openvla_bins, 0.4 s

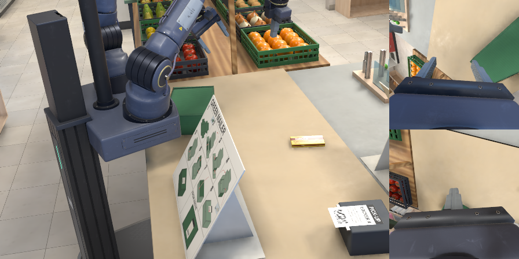R 295 -359 1838, -3 75 66, 44 61 -66, 0. L 80 -322 1802, 53 63 58, -73 68 -6, 82. Base. Camera 859, -9 -88 -47

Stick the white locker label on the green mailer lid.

131 168 77 136 163 143 89 128 128 128 128 128 128 190 128 128 128
